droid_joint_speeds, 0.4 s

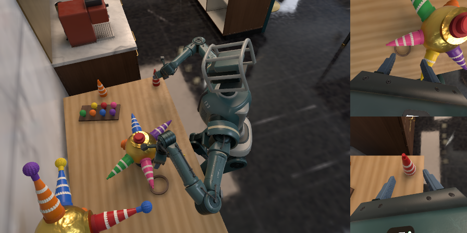R joints 77 65 -82 126 -134 104 -74, 445 -355 141, 41 -50 -76, -77 -64 1, 74. L joints 100 85 -67 130 102 -104 47, 335 338 269, 25 0 -97, 0 -100 0, 66. Torso joints 334. Base. Camera 179 838 1334, 8 -58 -81, -99 -12 -1

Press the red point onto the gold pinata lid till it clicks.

[-0.20, 0.02, -0.12, -0.35, -0.24, -0.43, -0.10, 0.33, 0.00, 0.00, 0.00, 0.00, 0.00, 0.00, 0.00, 0.40, 0.000, 0.000, 0.000, 0.000]
